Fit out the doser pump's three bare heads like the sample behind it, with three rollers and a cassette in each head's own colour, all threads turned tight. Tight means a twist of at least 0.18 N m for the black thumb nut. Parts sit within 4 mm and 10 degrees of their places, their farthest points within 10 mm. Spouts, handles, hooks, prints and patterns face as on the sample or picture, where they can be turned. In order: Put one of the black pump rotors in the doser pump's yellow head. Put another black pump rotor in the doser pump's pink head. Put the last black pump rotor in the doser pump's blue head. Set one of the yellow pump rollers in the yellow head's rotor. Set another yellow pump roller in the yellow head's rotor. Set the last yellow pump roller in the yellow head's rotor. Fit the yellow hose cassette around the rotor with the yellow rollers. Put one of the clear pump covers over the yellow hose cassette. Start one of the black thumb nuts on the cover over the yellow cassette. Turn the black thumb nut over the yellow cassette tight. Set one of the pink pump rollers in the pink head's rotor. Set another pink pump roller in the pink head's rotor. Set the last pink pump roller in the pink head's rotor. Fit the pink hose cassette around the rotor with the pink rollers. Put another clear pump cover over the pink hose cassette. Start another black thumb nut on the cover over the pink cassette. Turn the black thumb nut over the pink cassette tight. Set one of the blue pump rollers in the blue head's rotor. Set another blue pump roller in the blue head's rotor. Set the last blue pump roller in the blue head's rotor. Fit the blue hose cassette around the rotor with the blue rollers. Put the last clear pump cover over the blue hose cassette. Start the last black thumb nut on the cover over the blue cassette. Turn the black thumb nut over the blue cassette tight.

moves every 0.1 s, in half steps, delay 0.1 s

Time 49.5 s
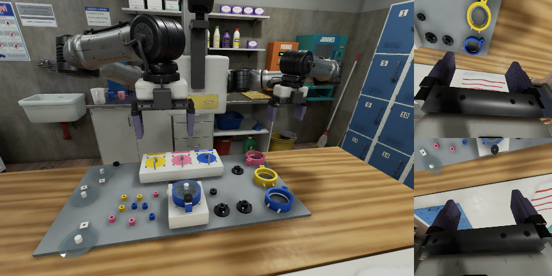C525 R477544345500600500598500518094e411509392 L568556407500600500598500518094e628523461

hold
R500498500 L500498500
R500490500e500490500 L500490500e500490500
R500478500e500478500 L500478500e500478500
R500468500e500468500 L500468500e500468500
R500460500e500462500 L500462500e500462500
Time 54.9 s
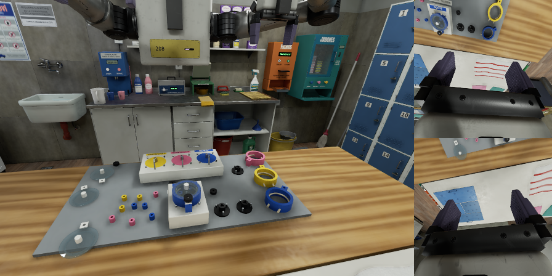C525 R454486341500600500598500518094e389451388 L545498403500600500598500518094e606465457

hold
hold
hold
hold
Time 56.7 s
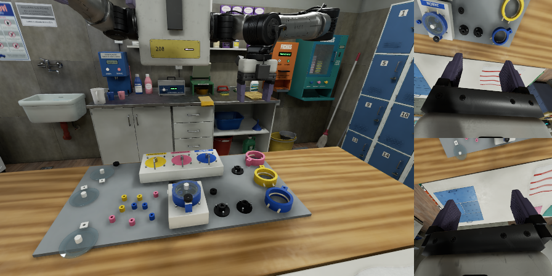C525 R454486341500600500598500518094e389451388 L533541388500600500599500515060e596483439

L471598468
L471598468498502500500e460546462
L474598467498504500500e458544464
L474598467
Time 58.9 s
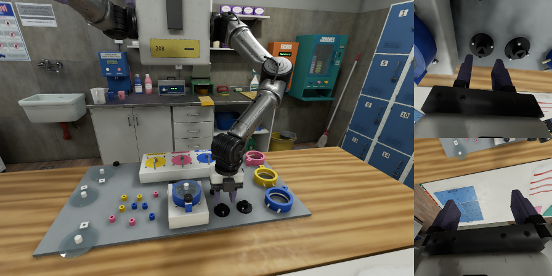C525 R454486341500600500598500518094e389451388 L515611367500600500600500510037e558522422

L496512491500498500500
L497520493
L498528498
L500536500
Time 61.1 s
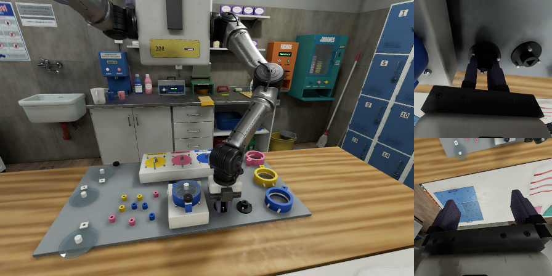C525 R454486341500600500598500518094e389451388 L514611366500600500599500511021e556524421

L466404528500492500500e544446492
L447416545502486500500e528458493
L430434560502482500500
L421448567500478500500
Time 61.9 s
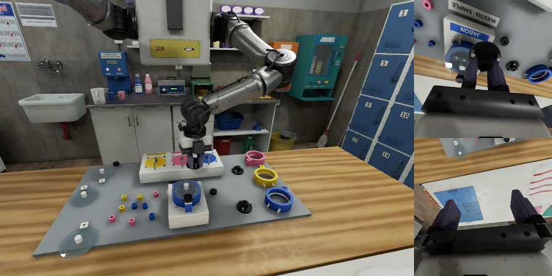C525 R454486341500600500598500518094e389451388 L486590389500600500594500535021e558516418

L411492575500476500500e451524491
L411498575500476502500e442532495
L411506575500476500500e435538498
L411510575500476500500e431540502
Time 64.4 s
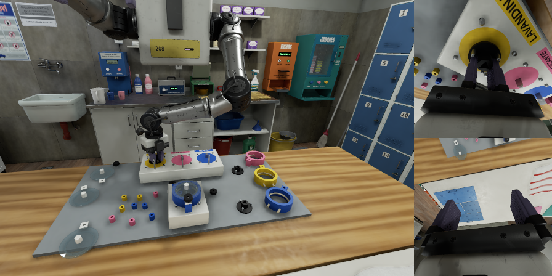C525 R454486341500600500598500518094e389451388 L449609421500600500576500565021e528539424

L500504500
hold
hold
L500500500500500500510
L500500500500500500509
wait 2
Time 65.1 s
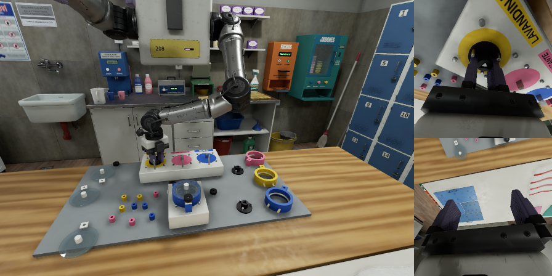C525 R454486341500600500598500518094e389451388 L449610421500600500576500565030e528539425

hold
hold
L500490500
L500468500
R497510504 L502448498e510474479
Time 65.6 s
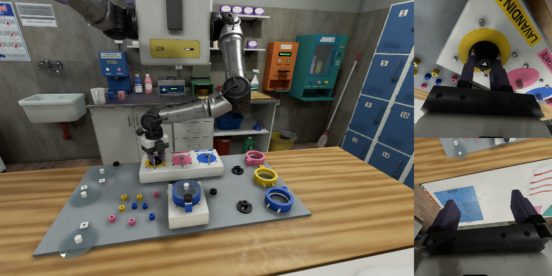C525 R454486341500600500598500518094e389451388 L449607421500600500576500565030e528538424

R494530509500498500500 L506434499500502500500
R489558516500494500500 L524436500500510500507
R485584524500492500500 L552450503500522500500
R480600529500492500460e457544500 L579466504500530500500
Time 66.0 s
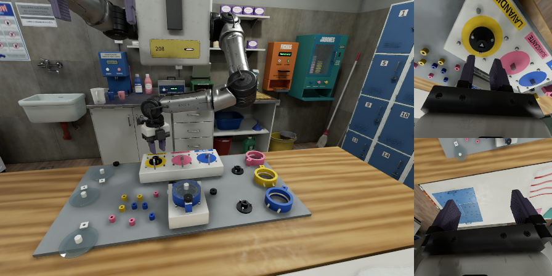C525 R452497344500600500598500521094e384457388 L454595421500600500581500559030e535531420

R480606533500492500460e457546502 L591476504500536500500
R478606533500492500460e461546503 L593484503500538500500
R480606531500492500500e469546502 L595490503500538498500
R480606531500492500500 L595496503500538498500
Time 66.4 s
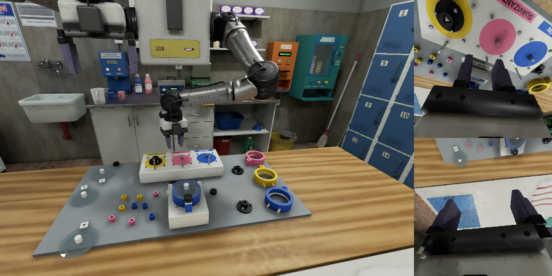C525 R448519351500600500596501527086e376466388 L474591422500600500594500535037e553523420

R480606531500492500460 L595498503500540500500e581456515
R480606531502492500460 L595502503500540500500e578454518
R480604531500492500463 L595506503500538500500e575456524
R480604531500492498500 L595510505500538498500
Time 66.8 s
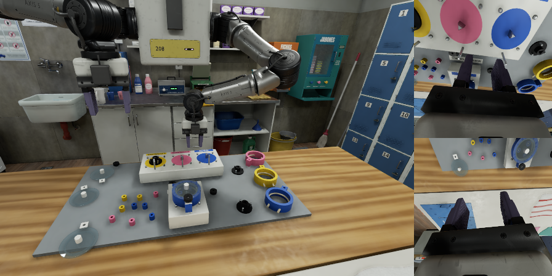C525 R443544358500600500594500533045e371477389 L496591422500600499600500504037e570514424

R478606531500490498500 L595514505500538498500
R480606531500490500500 L595518503500538500500
R480606531500492500500e493548507 L595524503500538500500
R480606531500492500500e495546507 L593532503500540500500
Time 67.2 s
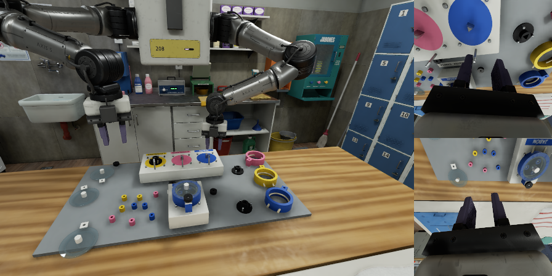C525 R440563364500600500592500539031e368488391 L513595423500600499598500480037e584508432

R479606529500492500500e499550508 L593544503500540500500e551494552
R480606529500492500500e501554508 L585558503500534498500e546520561
R480606531500492500500e502554511 L574574505500528498500e529538554
R480606531500492500500e504556511 L550576503500522500500
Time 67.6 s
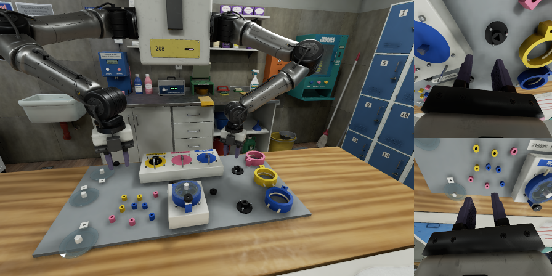C525 R435588371500600500589500545031e368499392 L532609424500600500589500455037e593510443

R478604529500492500500e508556512 L526564501500512500500
R481604527500492500500 L508540499
R483604527498492500500 L500518500
R486592522 L500504500
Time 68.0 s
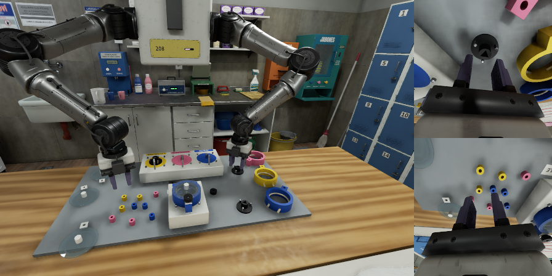C525 R431610377500600500587500550031e370511395 L534616424500600500588500452037e591514444

R491570515500496500500
R495542505
hold
hold
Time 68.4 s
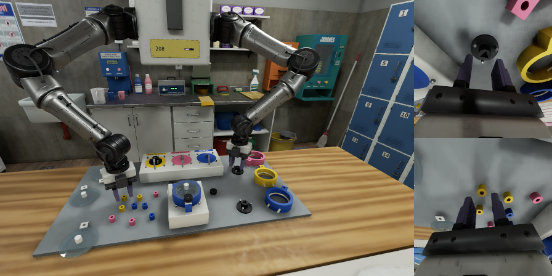C525 R430618378500600500586500551031e372517397 L534616424500600500588500452037e591514444

R500498498
hold
L500504500500502500500
L500514498
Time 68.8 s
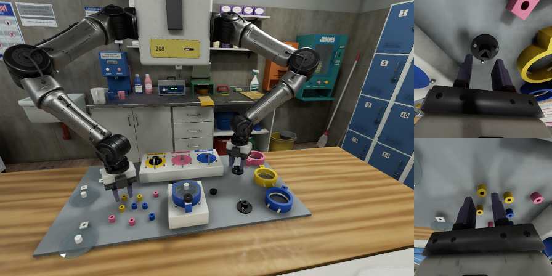C525 R430618378500600500586500551031e372517397 L534616424500600500587500451037e591514444

L500520498
L500522500
L500522500
L500522500
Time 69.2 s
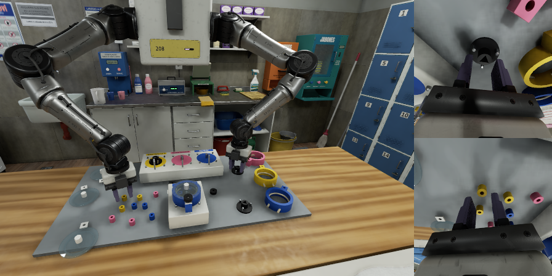C525 R430618378500600500586500551031e372517397 L535620424500600500587500451037e590517444

L500516500
hold
hold
L500500500500500500463
hold
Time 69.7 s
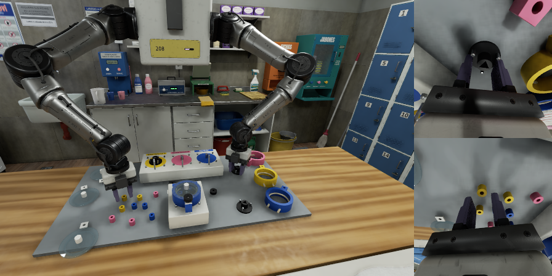C525 R430618378500600500586500551031e372517397 L535623424500600500587500451037e589518444

hold
hold
hold
hold
hold
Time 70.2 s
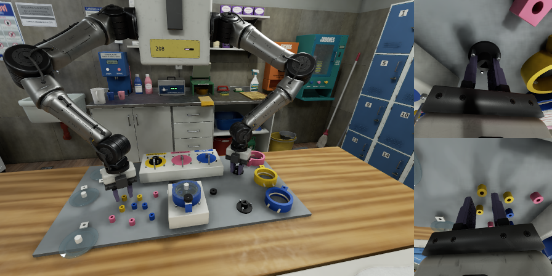C525 R430618378500600500586500551031e372517397 L534623424500600500587500451021e589519444

hold
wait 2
L498476500
L494452499500502500500
L480424498500508500500
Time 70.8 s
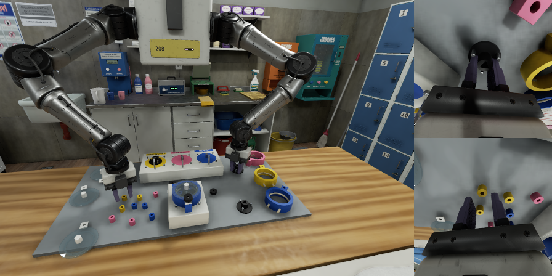C525 R430618378500600500586500551031e372517397 L534616424500600500587500450021e591516444

L461410503500516500500e508454481
L436410505500526500500e488460463
L418422505500532500500e467472447
L404438505500538500500
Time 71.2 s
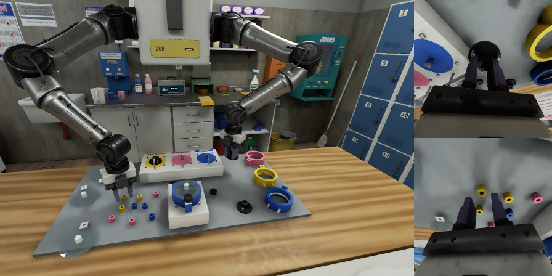C525 R431618378500600500586500551031e372517397 L522600425500600499578500437021e589508437

L401452506500540500500
L399464506502540500500
L399474506502540500500e414504436
L399484506500540500500e406502436
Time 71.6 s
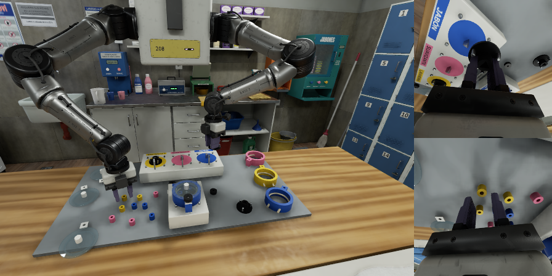C525 R430618378500600500586500551031e372517397 L499591426500600500553500415021e574508424

L399492506500540500500
L399502506500540500500
L401514506500538500500
L413530507500534502500
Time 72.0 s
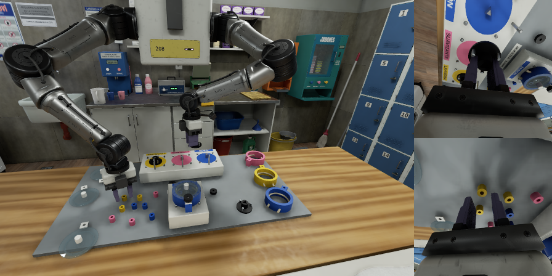C525 R430618378500600500586500551031e372517397 L481592427500600500531500405021e553511414

L432544504500526502500
L463548503500516500500
L486540501
L498522500
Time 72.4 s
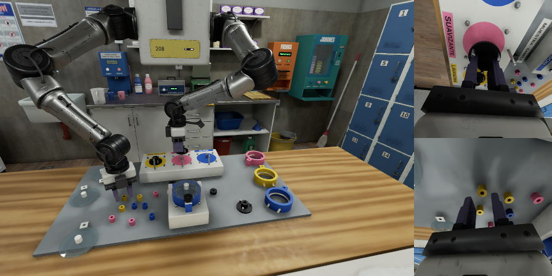C525 R430618378500600500586500551031e372517397 L471601428500600500518500402021e542517413

hold
R500500500
L502500500
hold
hold
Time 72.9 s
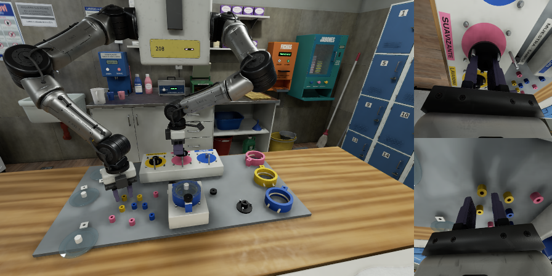C525 R430618378500600500586500551031e372517397 L471602428500600500518500402021e542518414

hold
L502500500e496494497
hold
hold
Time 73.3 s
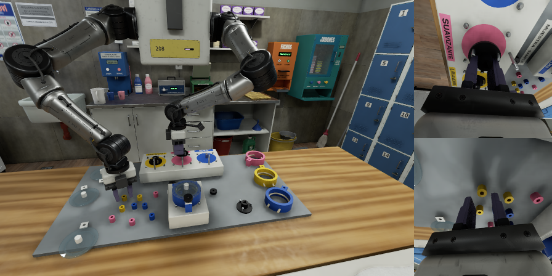C525 R430618378500600500586500551031e372517397 L472602428500600500518500402021e542517413

hold
L496504499500502500500
L496508499
L496512501
L500512502
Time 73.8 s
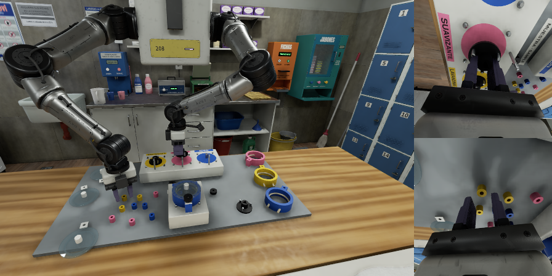C525 R430618378500600500586500551031e372517397 L471603428500600500517500402021e541518413

L500514500
L500514500
L500516500
L500518500
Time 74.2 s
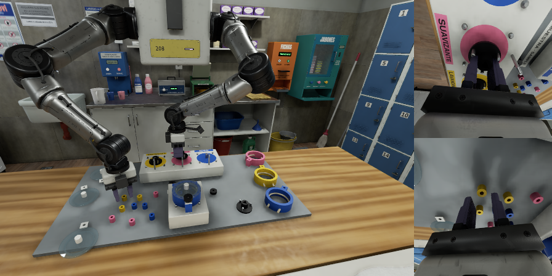C525 R430618378500600500586500551031e372517397 L471606428500600500517500402021e541520414

L500518500
L500516500
L500510500
hold
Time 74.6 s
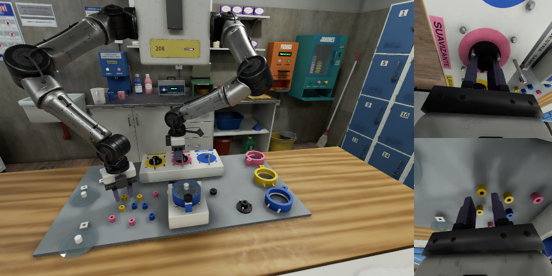C525 R430618378500600500586500551031e372517397 L471610428500600500517500402021e540522415

hold
L500502500500500500510
L500502500500500500509
hold
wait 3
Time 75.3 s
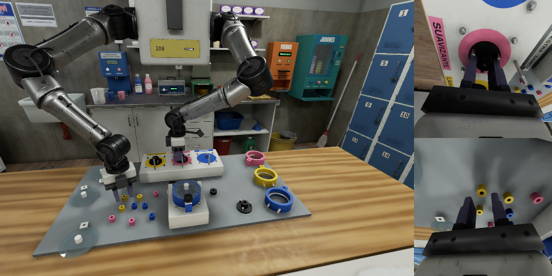C525 R430618378500600500586500551031e372517397 L471610428500600500517500402030e540522415

L500488500
L500470500
L502450498
L505438497
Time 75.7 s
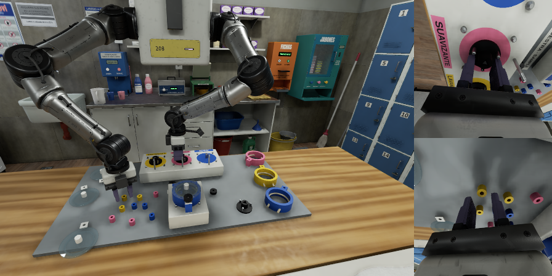C525 R430618378500600500586500551031e372517397 L471606428500600500517500402030e542519414

L515442486500494500500e523456486
L532460469500484500500
L552480451500476500507
L569494435500470500500
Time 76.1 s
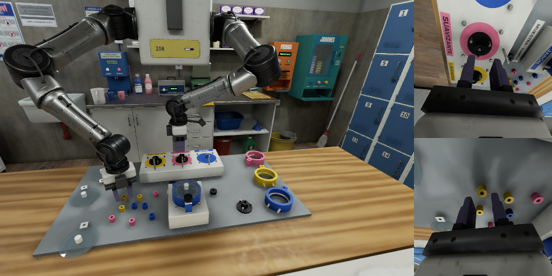C525 R430618378500600500586500551031e372517397 L475596424500600500524500403030e549511413

L576502429500466500500
L579510425500466500500
L576514427500466500500e551486520
L576518427500466500500e543488518
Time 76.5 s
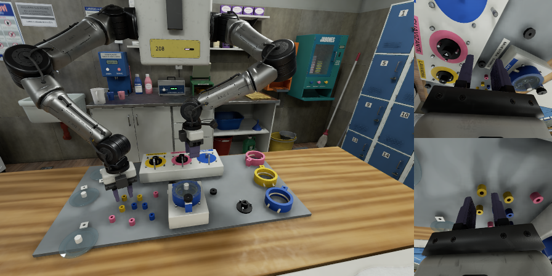C525 R430618378500600500586500551031e372517397 L493597407500600500549500413037e562508417

L576518429500466500500
L576522429500466500500
L576524430500466500500
L576526429500466500500
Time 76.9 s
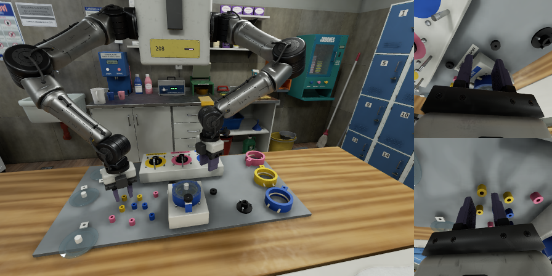C525 R430618378500600500586500551031e372517397 L507601394500600500567500426037e569508421

L576528429500468500500
L574532428498468500500e501514506
L571536434498468500500
L566538437498470500500
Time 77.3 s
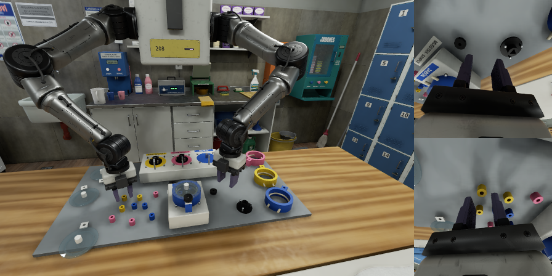C525 R430618378500600500586500551031e372517397 L523607379500600500583500443037e570512423

L554540451500476500500
L530538469500486500500
L511530486500494500500
L503514496
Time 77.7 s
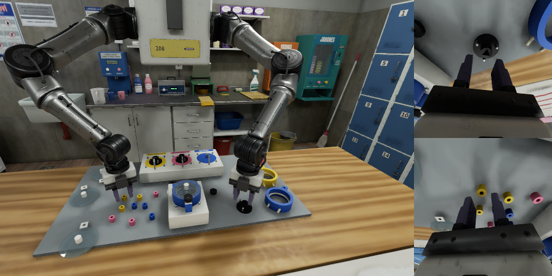C525 R430618378500600500586500551031e372517397 L532615370499600500590501456037e567518424

hold
hold
hold
hold
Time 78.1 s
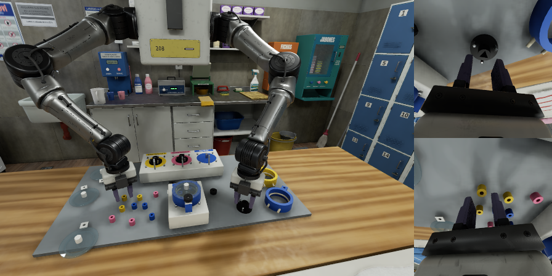C525 R430618378500600500586500551031e372517397 L532616370500600500590500456037e567518424

hold
L498500500
hold
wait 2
R500508500 L500510500
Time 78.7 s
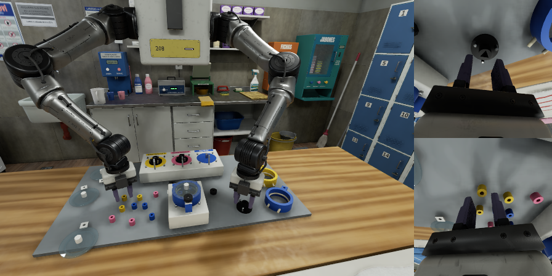C525 R430618378500600500586500551031e372517397 L532616370500600500590500456037e566518424

R500518498 L500518500
R502526498e514512499 L500522500
R502528500e516512499 L500522500
R502518500 L500522500
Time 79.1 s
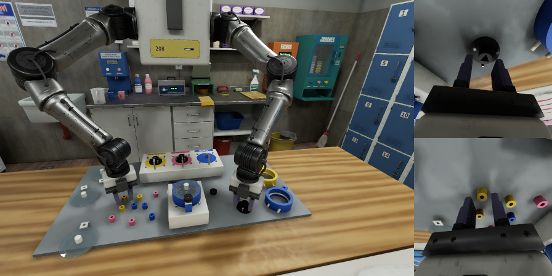C525 R431623378500600500586500551031e375520397 L532620370500600500590500457037e564521424

R498508502 L500520500
hold
L500504500
hold
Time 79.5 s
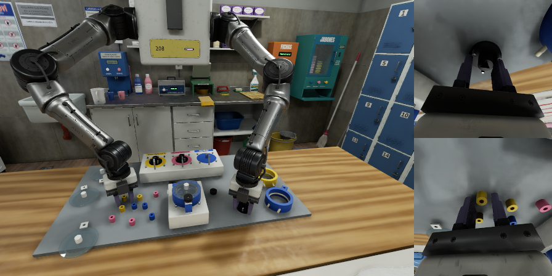C525 R431623378500600500586500551031e375520397 L532622370499600500590501456037e562523424

R500500500500502500469 L500500500500500498463
L500500500
hold
hold
hold
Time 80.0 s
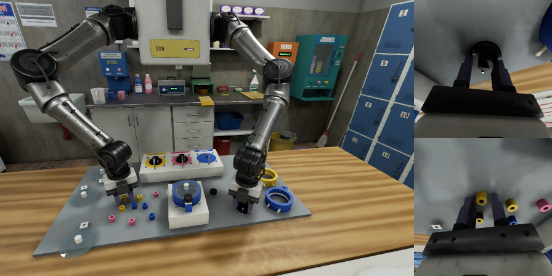C525 R430623378500600500587500550021e375520397 L532622370500600500590500456029e562523424

hold
hold
hold
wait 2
L500482502
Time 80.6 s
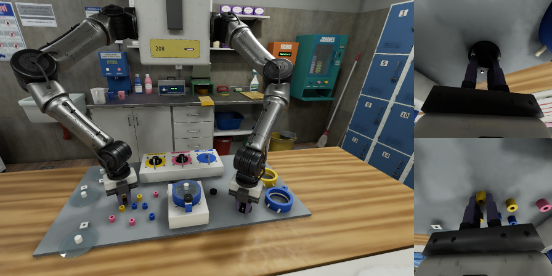C525 R430623378500600500587500550015e375520397 L532622370500600500590500456021e562523424

L497462508500502500500e527464497
L487444526500512500500
L473436546500522500500
R500500500 L463438567500528500500
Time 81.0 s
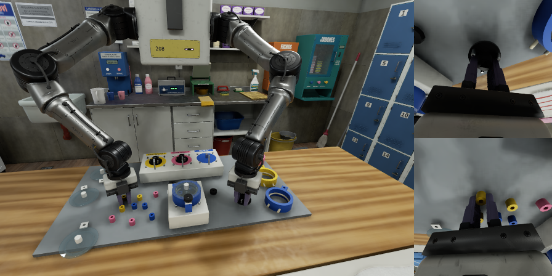C525 R431623378500600500587500550015e375520397 L529612375501600500586499449021e570515424

L457442578500532500500
L454448583502536500500e530460505
L454454585502536500500e520466502
L452458585502536500500e513470498
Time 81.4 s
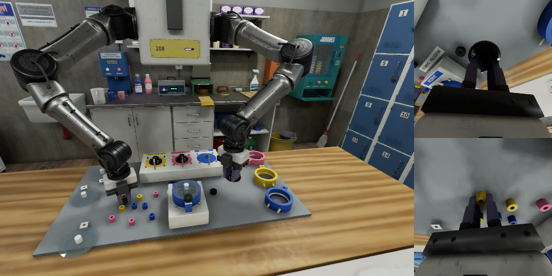C525 R431623378500600500587500550015e375520397 L520601391500600499572499430021e577506425

L452464587502538500500
L452468585502538500500
L452472587502538500500
L454478587500536500500
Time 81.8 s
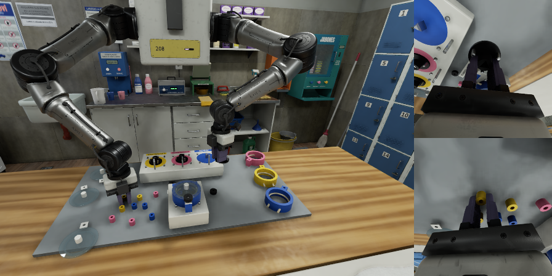C525 R431623378500600500587500550015e375520397 L509593412500600500547500412021e577503425

L454484585500536500500e480504486
L454496583500536500500e471512482
L455508579502534500500e464524483
L464528565502526500500e465538492
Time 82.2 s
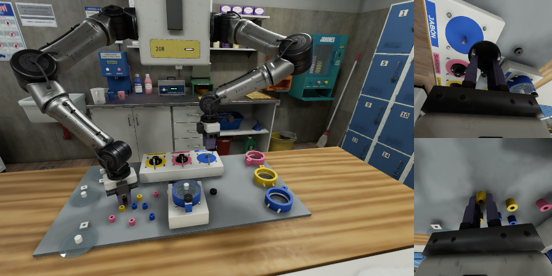C525 R431623377500600500587500550015e375520397 L501593427500600500527500404021e572506422

L476544544500518500500e479552506
L488544520500510500500e494556521
L497536508
L500520500
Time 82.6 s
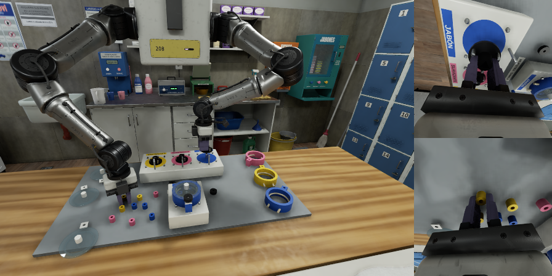C525 R431623378500600500587500550015e375520397 L498602433500600500518500402021e569516424

hold
L500500500
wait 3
L502504500500502500500
L502508502
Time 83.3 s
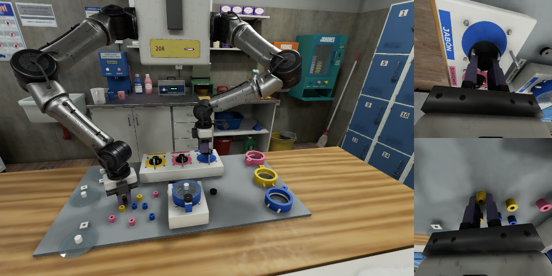C525 R431623378500600500587500550015e375520397 L498602433500600500518500402021e569517424

L500510502500502500500
L500512500
L500512498
L500514500
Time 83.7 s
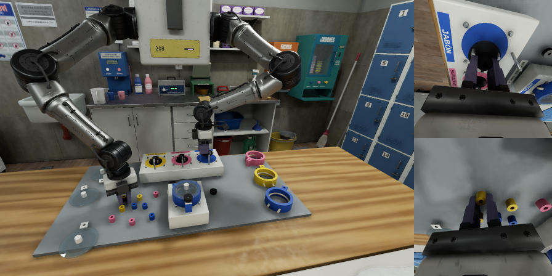C525 R430623378500600500587500550015e375520397 L498605433500600500517500401021e568518425

L500516500
L500518500
L500518500
L500516500
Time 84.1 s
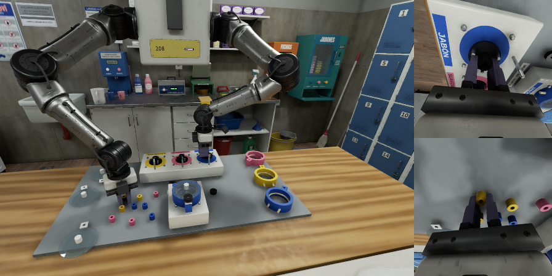C525 R431623378500600500587500550015e375520397 L498608433500600500517500401021e568520426

L500510500
L500504500
hold
hold
L500502500500500500510
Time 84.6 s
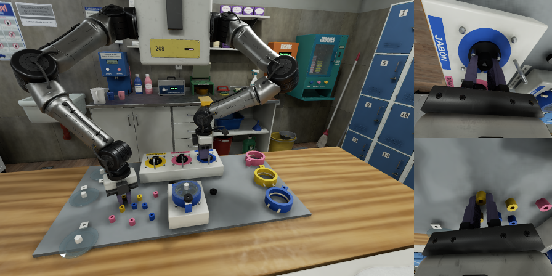C525 R431623378500600500587500550015e375520397 L498610433501600500517500401021e567521426

L500502500500500500509
hold
hold
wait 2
R500490500 L500488500
